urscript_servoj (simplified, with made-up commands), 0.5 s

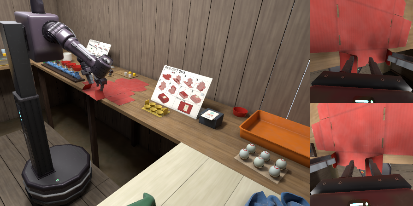R joints 33 51 -61 114 -60 -25 128, 380 -94 79, 11 40 -91, 4 -92 -40, 45. L joints 46 44 -76 111 -58 -25 135, 383 44 78, 9 -40 -91, -6 -92 39, 45. Torso joints 818. Base. Camera -384 -1446 698, 65 62 -44, 71 -70 6
right: servoj([0.5830, 0.8976, -1.0633, 1.9856, -1.0533, -0.4325, 2.2348])
right: rq_move(151)
left: servoj([0.8044, 0.7763, -1.3179, 1.9339, -1.0048, -0.4368, 2.3492])
left: rq_move(150)
set_torso([0.818])
set_base([0.000, 0.000, 0.0000])

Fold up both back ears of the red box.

right: servoj([0.9577, 0.8129, -1.2158, 1.6226, -1.2898, -0.2728, 2.2249])
right: rq_move(152)
left: servoj([1.0266, 0.6757, -1.2957, 1.5705, -1.2882, -0.2901, 2.2917])
left: rq_move(151)
set_base([0.000, 0.000, 0.0002])
